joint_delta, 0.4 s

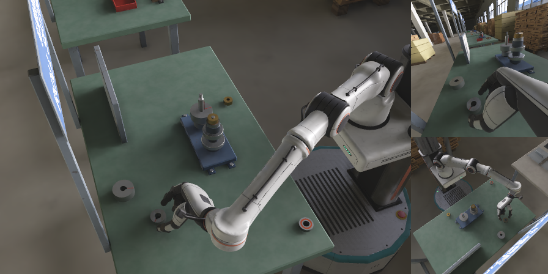R joints -28 71 36 -87 106 133, 848 155 29, 63 -28 -73, -40 -92 0, 40, tips 21 23 177, 21 108 178, 9 61 105, -14 57 94, -30 56 84. Torso joints 437. Base. Camera 933 808 1111, -21 -62 -76, -94 34 -2

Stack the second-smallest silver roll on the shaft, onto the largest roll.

R507545432494505476476t500516500i500480500m500500500r500500500l500500500 B500500500
